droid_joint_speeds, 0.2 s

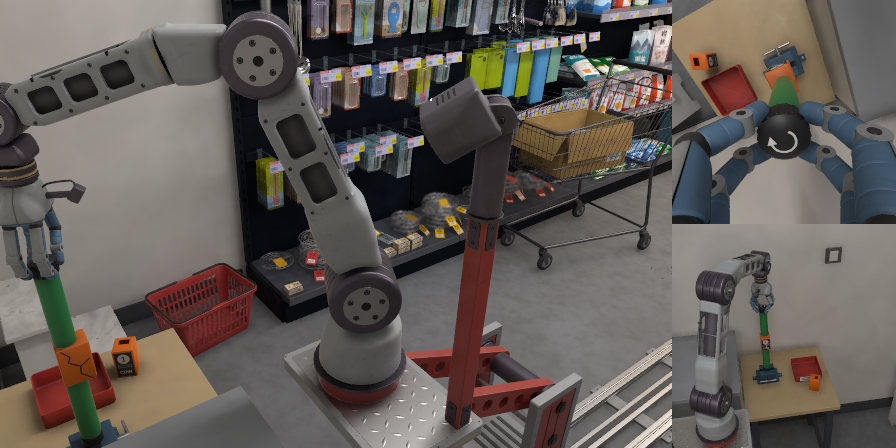R joints 29 15 92 0 72 -97, 741 -253 461, 0 0 -100, 37 93 0, 23, tips 20 -19 146, 18 20 146, -18 17 145, -18 -17 145. Torso joints 410. Camera 770 646 926, -50 -74 -46, -83 56 0

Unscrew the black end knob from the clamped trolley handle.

[0.01, 0.00, -0.01, 0.01, 0.01, -2.10, 0.93, 0.002, -0.077, 0.052, -0.002, 0.099, 0.082, -0.003, 0.092, 0.070, -0.003, -0.083, 0.063, 0.000]
